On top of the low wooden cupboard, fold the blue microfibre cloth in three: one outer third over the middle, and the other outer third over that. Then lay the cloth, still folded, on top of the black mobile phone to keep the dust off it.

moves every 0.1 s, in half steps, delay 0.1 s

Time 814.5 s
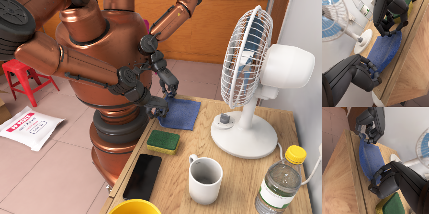C539 R490630396500600500596500529000t515532590i516545591m506537552r492536547e421531354 L500629426500600500424500565000t513468590i516455592m505463552r492464547e528547493

L507498500
hold
hold
R498500494
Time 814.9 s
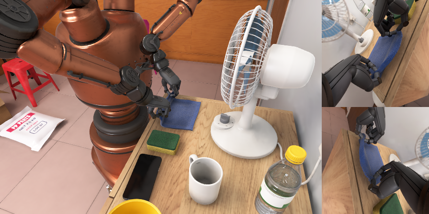C539 R492629396500600500596500529000t515532590i516545591m506537552r492536547e423530354 L501629426500600500424500565000t513468590i516455592m505463552r492464547e528545493

R499500488 L504500502
R502500486 L508500501
R506500488 L512500499
R512502489 L518504497
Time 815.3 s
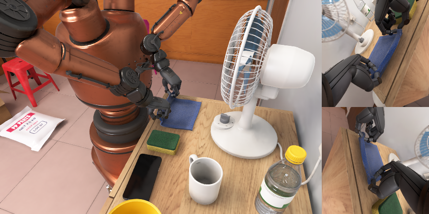C539 R492629394500600500596500529000t515532590i516545591m506537552r492536547e423530354 L502629426500600500424500565000t513468590i516455592m505463552r492464547e528545494

R517506490 L525506497
R520510490 L528512497
R520512490 L526518495
R516514491 L520520497
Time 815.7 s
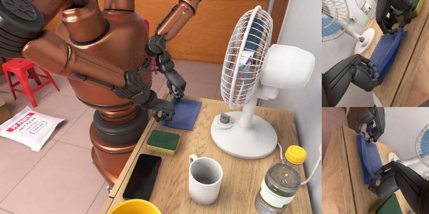C539 R496631392500600500596500529000t515532590i516545591m506537552r492536547e426530354 L507631424500600500424500565000t513468590i516455592m505463552r492464547e529545494

R510514493 L516518498
R505510494 L510512500
hold
hold
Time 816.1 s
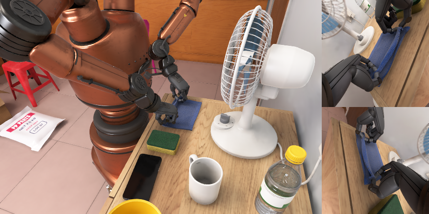C539 R498633392500600500596500529000t515532590i516545591m506537552r492536547e429533354 L509634423500600500424500565000t513468590i516455592m505463552r492464547e528546494

hold
R500506497 L504508502
R505510496 L507512500
R511510494 L514510499
R518506491 L520506497
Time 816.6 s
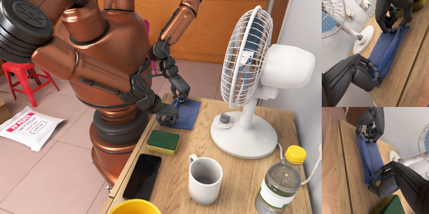C539 R499635391500600500596500529000t515532590i516545591m506537552r492536547e430534354 L510635423500600500424500565000t513468590i516455592m505463552r492464547e528547494

R523502491 L525504497
R524500489 L528502494
R523500488 L525502494
R518498491 L519498496
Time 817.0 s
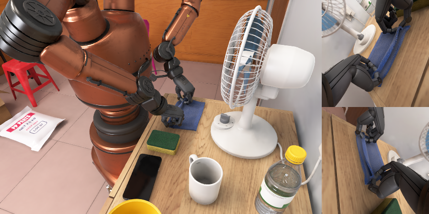C539 R503635390500600500596500529000t515532590i516545591m506537552r492536547e434534354 L515636421500600500424500565000t513468590i516455592m505463552r492464547e528546495

R505488496e500494500 L506486501
R491476502 L489476506
R476476508 L471476511
R464486515 L459484515
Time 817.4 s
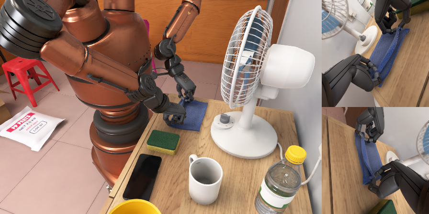C539 R504632390500600500596500529000t515532590i516545591m506537552r492536547e434531354 L514632422500600500424500565000t513468590i516455592m505463552r492464547e529544495

R462500516 L456498515
R464510515 L457512512
R472516513 L467518509
R482514509 L480518507
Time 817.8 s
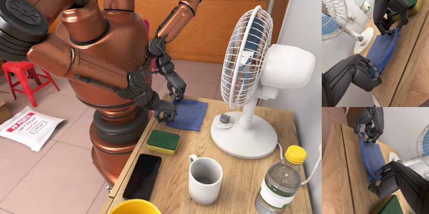C539 R495633394500600500596500529000t515532590i516545591m506537552r492536547e426534354 L505633425500600500424500565000t513468590i516456592m505463552r492464547e528547494

R492508506 L491512504
L497504502
hold
hold
Ri501495498
